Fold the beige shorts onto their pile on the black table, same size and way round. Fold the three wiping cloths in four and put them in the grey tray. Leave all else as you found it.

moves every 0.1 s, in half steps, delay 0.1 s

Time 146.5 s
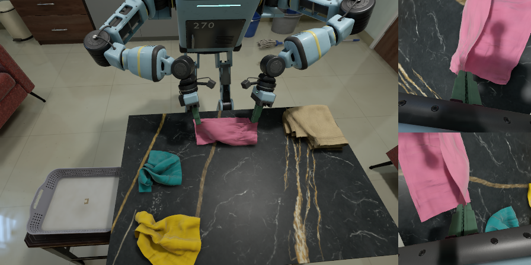C554 R503660380525585454506451413002e415609426 L558660384482585450494549587002e634583436

R497522524485500500500 L497520524487500500500e502524501
R496522522485500500500 L498520523485500500500e505526503
R496522522485500500500 L498522523485500498500
R497522524487500500500 L497522526487500500500
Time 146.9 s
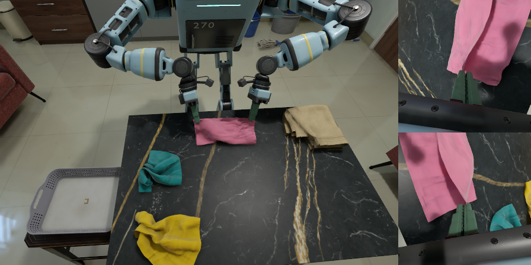C554 R503664385525580445505442419002e413614429 L557665389483580442494558581002e635588436

R498520523489500499500 L497520524489500499500
R498524523492500500500 L498522523491500498500
R498524523494500500500 L498524523494500500500
R498522521494500500500 L498522523494500500500
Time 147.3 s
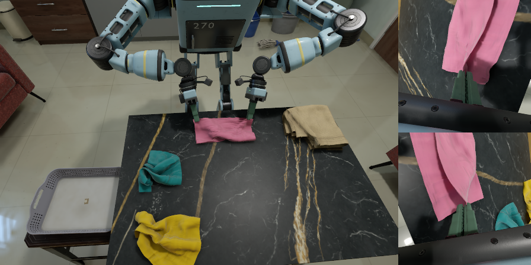C554 R502669390525575439505436423002e412619431 L557669394483575436494564577002e635595437

R499518519494500500500e500510506 L500518521
R500512515e505480488 L498512513498502499500e507532510
R500508508e509454472 L498508507e514544519
R499504502500500500500e506464479 Le511532516
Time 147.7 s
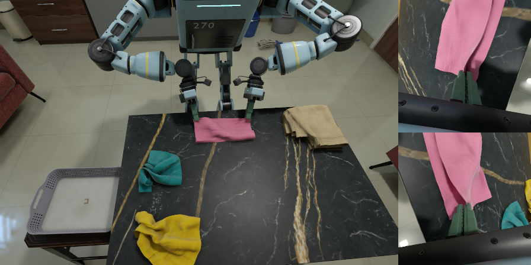C554 R502672394526573437505434425002e413616430 L556672398483573434495566575002e636602439

Re504486493 L502500501498498501500
hold
L500500500500500500500
hold
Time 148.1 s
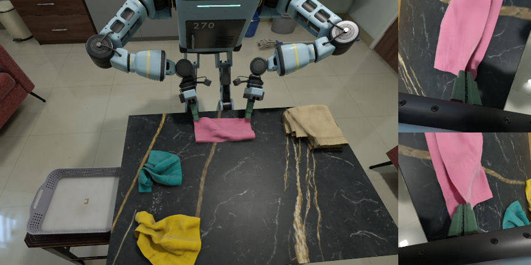C554 R502673394525573437505434425002e413614429 L556673398484573433495567574002e637604440

hold
R501500502 L501502502
R501502504502500499500 L499502504502500501500
R500502508504500501500 L500504508504500501500
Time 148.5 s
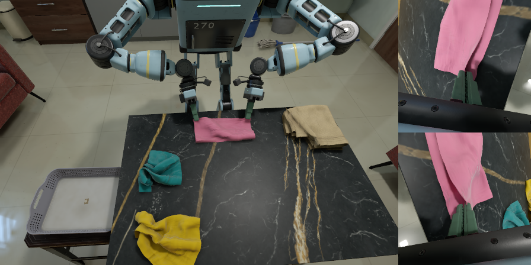C554 R502673395526574437505434425002e413614429 L556673399483574434495566575002e637604440

R499502511504500501500 L501502510504500501500
R498502509504500501500 L503502510504500501500
R497502505 L502502506504500501500
hold
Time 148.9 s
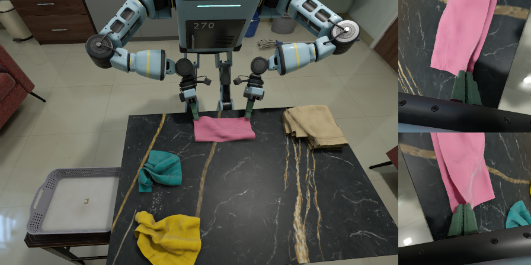C554 R502673396525576440505437423002e413614429 L557673400483576437494563577002e638603440

R500500500
hold
hold
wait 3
R500500500500500500510 L500500500500500500506
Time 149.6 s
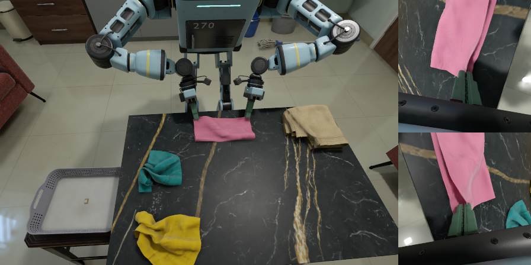C554 R502673396525576440505437423002e413614429 L557673400483576437494563577002e638603440

R500500500500500500506
R500500500500500500503 L500500500500500500504
hold
R501500502502500499506 L500498500502500499505
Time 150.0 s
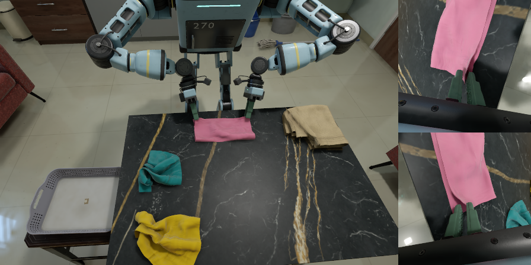C554 R502673396525576440505437423010e413614429 L557673400483576437494563577010e638603440

hold
R498498501502500499504 L498498501500500500504
R499498502 L499498502502500499500
R499498504502500501500 L499498504
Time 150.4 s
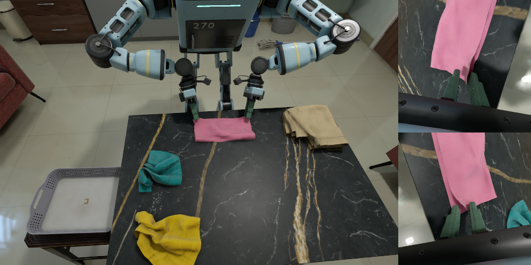C554 R502673397525576441505438422019e412613429 L557673401483577438495562578019e638603440

R500498513504500501500 L500496513504500499500
R498494523509500502505 L500494523508500500505
R497488532511500501500 L498488530513500500500
R499482534513500500503 L497482534515500502503
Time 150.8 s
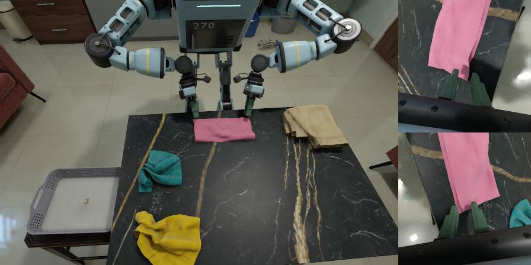C554 R501671401525580445506442419024e412612429 L556671405483580442495558582024e638601440

R499472532519500501500e498472492 L497472532517500501500e504468499
R498462528521502502503e499462490 L498462528519500501500e503460495
R497458520521510500500 L499458519519500501500e504456499
R499464511520518496503 L503462510516498499503
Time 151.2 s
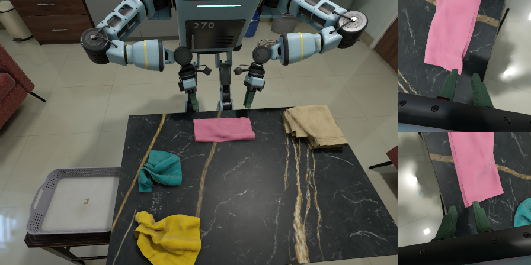C554 R501664407523587456503454411030e412606427 L556664411483587453494546588027e639594440

R501466504520524496500 L507462504516498499500
R501468502520526496503 L513462502515498500500
R502468499518526497500 L517462501514498498500
R502468499518526497504 L520464503514500498500
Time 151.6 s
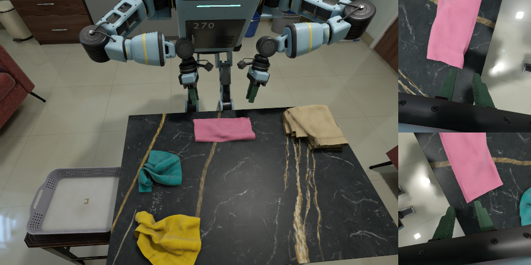C554 R501657407518592465485467407036e414603425 L559656412484592463493537593030e641586442

R503468497518526497500 L525464501514500498500
R505468494517526495500 L529464498514498498504
R505472490517524495500 L532466497514498498500e514468521
R507472488520524496506 L536466496514500498500
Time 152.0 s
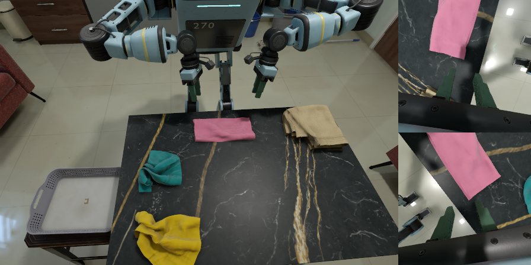C554 R502650406515595474466480408040e416600423 L565648411486595473493527596034e645580446

R508474483520524496500 L540466495514500498500
R507474481518526497500 L542468494516498497500
R508476477517524495500 L543468492514498498500
R509480474515522496503 L543470490512498499503
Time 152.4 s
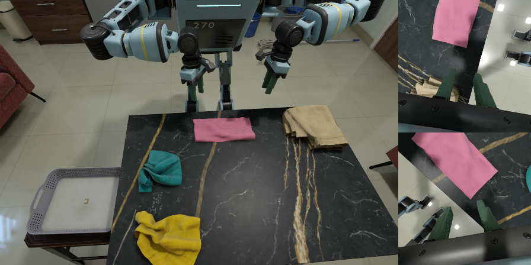C554 R503645402514598485449494414046e420598421 L573641410487598483493516598034e650577452

R506486479512518499500 L533476490510500499500
R504490486508510500500 L523486493
R502496491504504499500 L512494497502500499500
hold
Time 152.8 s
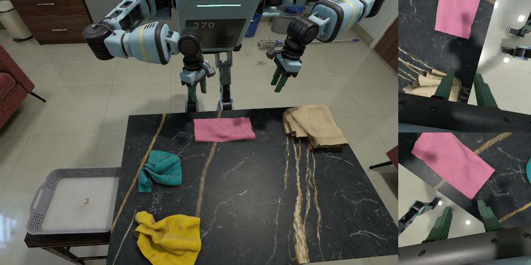C554 R504643399514599490441500419049e422597420 L579638409487598488493512599037e652576455

R500500500
hold
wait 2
R505500496500506500500
R512502492502510499500
